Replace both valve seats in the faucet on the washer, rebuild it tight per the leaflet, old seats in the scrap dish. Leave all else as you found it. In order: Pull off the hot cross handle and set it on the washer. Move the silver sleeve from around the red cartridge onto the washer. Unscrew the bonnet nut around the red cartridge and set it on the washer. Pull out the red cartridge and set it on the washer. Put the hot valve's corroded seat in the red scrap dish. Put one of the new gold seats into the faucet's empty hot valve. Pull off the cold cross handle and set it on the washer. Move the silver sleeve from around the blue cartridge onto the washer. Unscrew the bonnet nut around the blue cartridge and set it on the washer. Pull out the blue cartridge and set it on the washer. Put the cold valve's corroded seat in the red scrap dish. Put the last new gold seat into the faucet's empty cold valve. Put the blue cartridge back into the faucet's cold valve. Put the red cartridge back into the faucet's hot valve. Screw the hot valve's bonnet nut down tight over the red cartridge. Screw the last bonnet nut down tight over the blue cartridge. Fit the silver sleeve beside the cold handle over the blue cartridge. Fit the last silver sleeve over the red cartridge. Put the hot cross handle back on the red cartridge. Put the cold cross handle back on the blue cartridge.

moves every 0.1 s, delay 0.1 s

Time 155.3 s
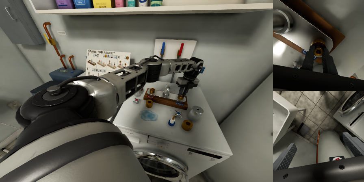C538 R609518210500600500442500581110e576484149 L576603367499600501600501505019e512541334 E555538

hold
hold
hold
hold
hold
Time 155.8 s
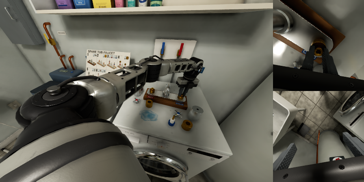C538 R609518210500600500442500581110e576484149 L576603367499600501600501506019e512541334 E555538

L501501499
hold
hold
hold
L500501500500500500514
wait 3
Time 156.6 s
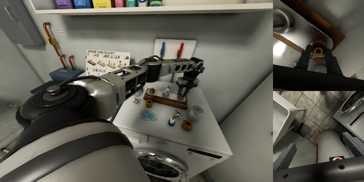C538 R609518210500600500442500581110e576484149 L576603367499600501600501506033e512542334 E555538

L500497500
L500491500499500499500
L498488495
L492490486
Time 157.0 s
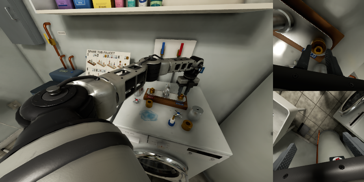C538 R609518210500600500442500581110e576484149 L576601367499600500600501506033e511541335 E555538

L485493476
L479494467500501500500
L475496462500501500505
L474497460
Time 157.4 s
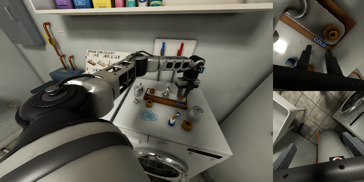C538 R609518210500600500442500581110e576484149 L568597355500600501600500504033e499539342 E555538

L474499459
L475499459499501500500
L475500460
L476502461
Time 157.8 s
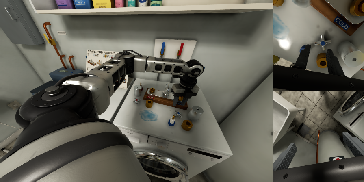C538 R609518210500600500442500581110e576484149 L557597337501600501600499504038e486539346 E555538

L480503468
L487504478
L493504488499501501500
hold
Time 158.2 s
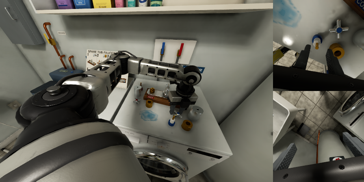C538 R609518210500600500442500581110e576484150 L550598325501600500600499503038e481540347 E555538

L500501499
hold
hold
L500513500
L500526500
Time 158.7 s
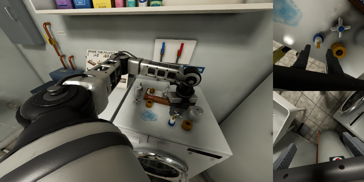C538 R609518210500600500442500581110e576484149 L549598324500600500600500503038e481540347 E555538

L500533500
L500532500
L500523500
L500512500e500501500
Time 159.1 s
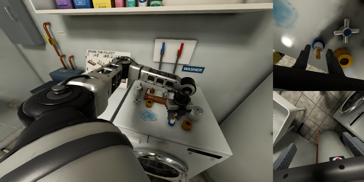C538 R609518210500600500442500581110e576484149 L550611324500600500600500503038e482546346 E555538

L500505500
hold
hold
L500500500500500500462
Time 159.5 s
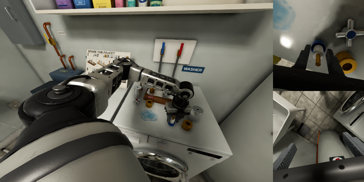C538 R609518210500600500442500581110e576484149 L549614324500600500600500503038e482546346 E555538

hold
hold
hold
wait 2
L500493500
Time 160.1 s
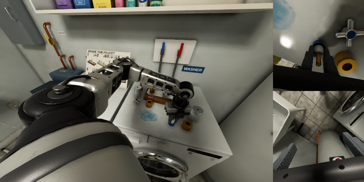C538 R609518210500600500442500581110e576484149 L549615324500600500600500503021e482546346 E555538

L500485501500499500500
L503478506500497500500
L507474512500495500500
L515472524500494500500
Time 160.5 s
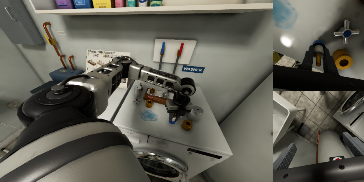C538 R609518210500600500442500581110e576484149 L550610324500600500600500504021e482544347 E555538

L521473533500494500500
L524477539500494500500
L525482541501494500500
L526486543501493500500
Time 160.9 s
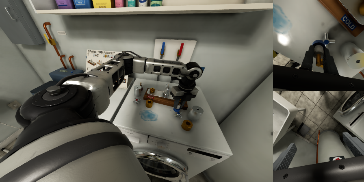C538 R609518210500600500442500581110e576484149 L558597339500600499599500514021e486540346 E555538

L527488543501493500500
L526492541501494500500
L524494539501495499500
L519497531501494499500
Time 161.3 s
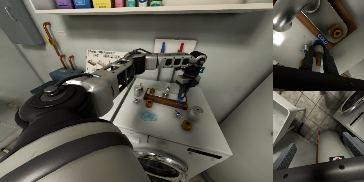C538 R609518210500600500442500581110e576484149 L569592357499600499597501524021e499537342 E555538

L513501521501494500500
L507503511501496500500
L503502504
hold
